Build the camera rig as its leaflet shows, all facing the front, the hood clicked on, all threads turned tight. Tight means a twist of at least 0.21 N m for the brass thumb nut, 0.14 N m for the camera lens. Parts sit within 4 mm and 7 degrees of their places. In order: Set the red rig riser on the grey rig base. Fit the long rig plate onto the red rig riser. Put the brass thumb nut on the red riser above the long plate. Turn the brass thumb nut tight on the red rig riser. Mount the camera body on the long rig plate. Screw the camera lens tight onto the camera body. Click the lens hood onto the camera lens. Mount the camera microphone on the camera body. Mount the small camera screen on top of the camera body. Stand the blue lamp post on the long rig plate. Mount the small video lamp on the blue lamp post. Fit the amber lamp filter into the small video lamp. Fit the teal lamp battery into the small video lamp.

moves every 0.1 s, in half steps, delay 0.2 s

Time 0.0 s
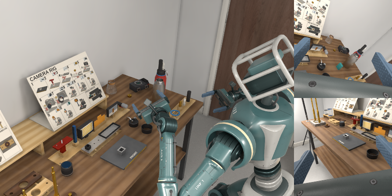C532 R596720593408507462461479590110e718726591 L511675525463506593584460536110e538719417

hold
R502496508502500495500
R504490520503498485500
R511478542502502470500
R517464568503508455500
R524454582502518449500
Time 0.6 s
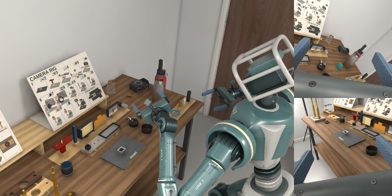C532 R596718596409515461459482589110e718722595 L511675525463506593584460536110e538719417

R532450588500530450500
R542452586498546454500
R554454587498564458500
R565456586496578463500
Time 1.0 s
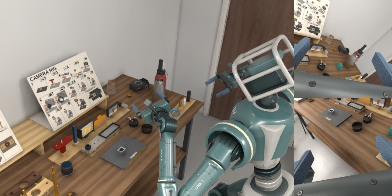C532 R603708613415547476470495595110e719700604 L511675525463506593584460536110e538719417

R574458582494588469500
R579460578493590474500
R577462570491584480500
R564470554493570483500
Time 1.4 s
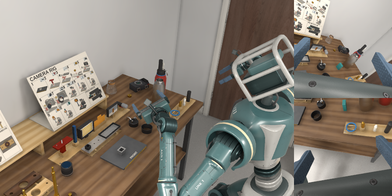C532 R617698630429568519527501596110e720698604 L511675525463506593584460536110e538719417

R544480535495548487500
R524488519496526493500
R509496509498510496500
hold
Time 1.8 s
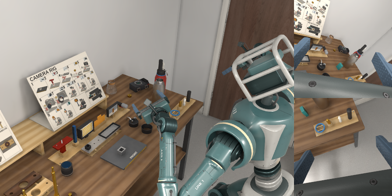C532 R629692640451576542565500576110e718692607 L511675525463506593584460536110e538719417

R500502500
hold
B504501504
B515505515
B530511530
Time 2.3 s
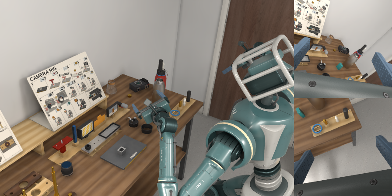C532 R629692641452577543567500574110e718691607 L511675525463506593584460536110e538719417

B543515542
B548517547
B544516544
B534512534
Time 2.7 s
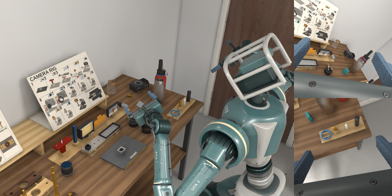C532 R607692644449577539561500579110e698691618 L498675520456506589581460543110e533719414

R504498498 B519507519
hold
hold
hold
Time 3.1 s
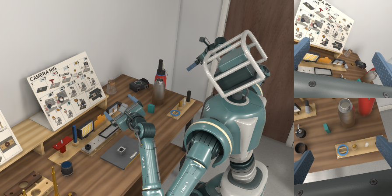C532 R577692646446577534552500585110e670691630 L481675511447506585576460551110e528719410

hold
hold
hold
L488508507500502496500
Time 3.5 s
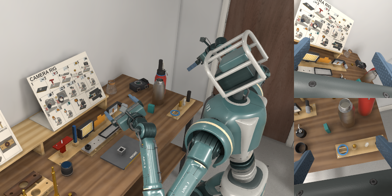C532 R578692646446577534553500585110e671691629 L482675511447506585576460551110e528719410

L473520517498502488500
L451538527495502478500
L430556531493500470500e467440498
L422572529487494468500e459454513
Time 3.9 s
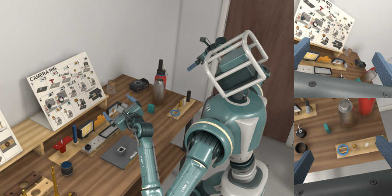C532 R578692646445577534553500585110e671691629 L479677513448509585575457550110e527717409

L425580525481490469500e452494537
L426588527473486471500e443526567
L426596536463482474500e436538592
L424602541457480480500
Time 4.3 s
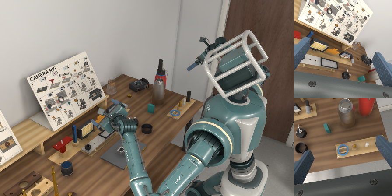C532 R578692646445577534553500585110e671691629 L464691520450528582562447557110e518709413

L423602539456478490500
L423604535459478500500
L423604530462482509500
L426604527467490515500
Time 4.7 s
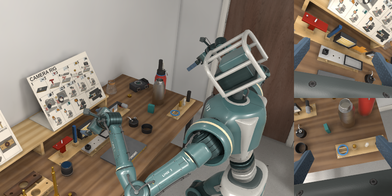C532 R578692646445577534553500585110e671691629 L448712528446557562546459579110e506715433

L427604524472500520500
L430600522477508521500
L435594519481514519500
L449578514485514515500
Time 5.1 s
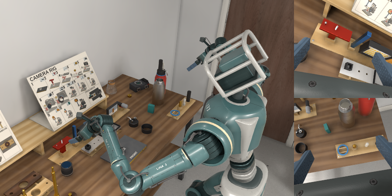C532 R578692646445577534553500585110e671691629 L432735534436564542542484589110e502720448

L466552509491512509500
L482528505496506505500
L494510501498502501500
hold
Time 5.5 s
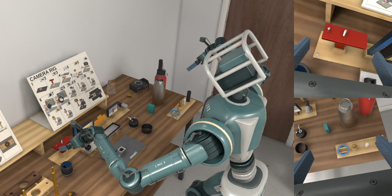C532 R578692646445577534553500585110e671691629 L421750538433562541550498586110e502723454

L499500498
hold
L498504501
L495506507
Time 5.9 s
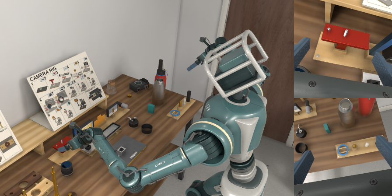C532 R578692646445577534553500585110e671691629 L420752538433562541552500585110e502723455

L489512513500502500500
L481520519
L472528524
L467532527498500501500
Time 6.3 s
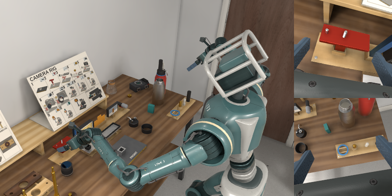C532 R578692646445577534553500585110e671691629 L418754540433562542553500585110e502723457

L469530522
L473524517500500500500
L481518510
L488510507
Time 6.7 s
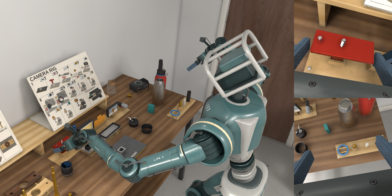C532 R578692646445577534553500585110e671691629 L411761545433562541553501585110e501723467

L495506503
hold
hold
L500500500500500500474
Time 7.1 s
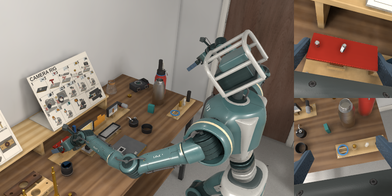C532 R578692646445577534553500585110e671691629 L409763546433562541553501585110e501722472

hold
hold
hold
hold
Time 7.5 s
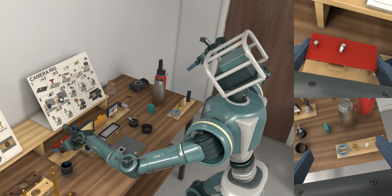C532 R578692646445577534553500585110e671691629 L409763546433562541553501585102e501722472

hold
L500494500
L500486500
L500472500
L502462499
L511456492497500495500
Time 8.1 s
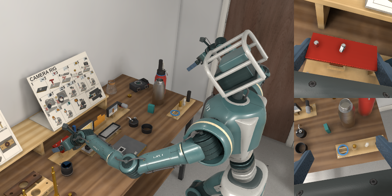C532 R578692646445577534553500585110e671691629 L409761546433562541553501585102e500722472

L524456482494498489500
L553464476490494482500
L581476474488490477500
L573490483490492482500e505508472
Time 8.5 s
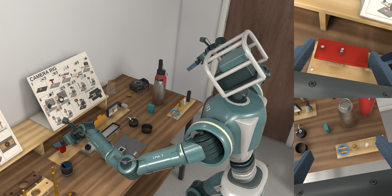C532 R578692646445577534553500585110e671691629 L413752544436566539552500585091e499719468

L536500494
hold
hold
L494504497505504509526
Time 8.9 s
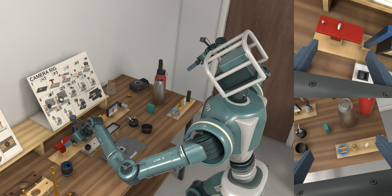C532 R578692646445577534553500585110e671691629 L424749541441574532548500588084e499720461

L487510493510506518500
L484514491510508519500
L485512494510508518500
L489508497507504512500
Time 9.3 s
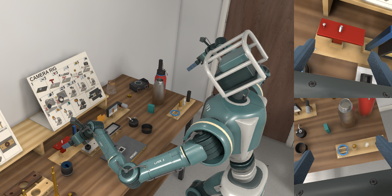C532 R578692646445577534553500585110e671691629 L422751540436568537551500586098e500721459

hold
L500500500
hold
L500500500
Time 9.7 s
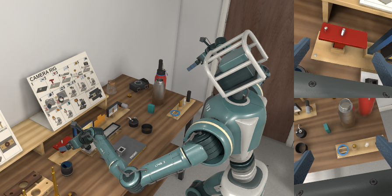C532 R578692646445577534553500585110e671691629 L421752539433562542553500585110e502723455

L495504503
L490510507
L482518512
L473524517
L466530521
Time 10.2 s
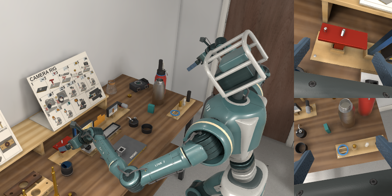C532 R578692646445577534553500585110e671691629 L420753540433562541553500585110e502724457

L464532522
L468528517
L475520513
L486512508
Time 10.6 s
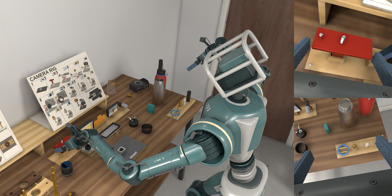C532 R578692646445577534553500585110e671691629 L413760544433562541553501585110e501723466

L494508506
L496504502
hold
hold
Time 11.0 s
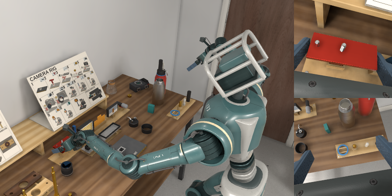C532 R578692646445577534553500585110e671691629 L409763546433562541553501585110e501722472

L500500500499500498474
hold
L500500500
hold
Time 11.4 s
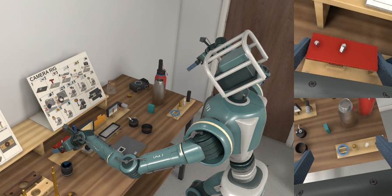C532 R578692646445577534553500585110e671691629 L409763546433562541553500585105e501722472

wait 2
L500494500
L500488500
L500474500
L502462499
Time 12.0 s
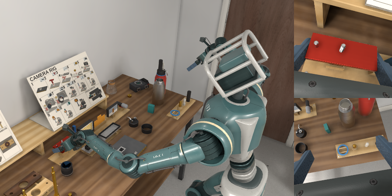C532 R578692646445577534553500585110e671691629 L409763547434562541553501585102e500722472

L510452493498498496500
L524452482495496491500
L553460476491494484500
L581474474490492481500
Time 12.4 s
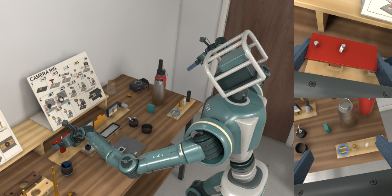C532 R578692646446577534553500585110e671691629 L410756546434563540552501585102e499720470

L606488486488490482500
L620498499489488488500
L624502510490488499500
L624506515492492507500
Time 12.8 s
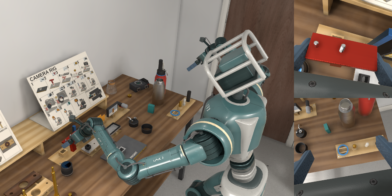C532 R578692646445577534553500585110e671691629 L423750541439572533548500588102e499719460

L625508516500498512500e523538488
L623510517506504515500
L616510517513510516500
L603510514517516514500
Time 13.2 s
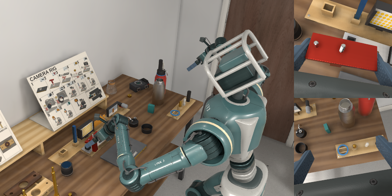C532 R578692646445577534553500585110e671691629 L452750543436572525542506590102e503725457

L579508512514516508500
L549506507509512504500
L523504505
L505500502502502499500
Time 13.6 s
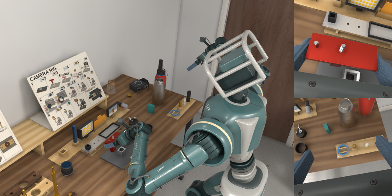C532 R578692646445577534553500585110e671691629 L473752546432564537549502587102e508732451

L501498502
hold
hold
L507500505
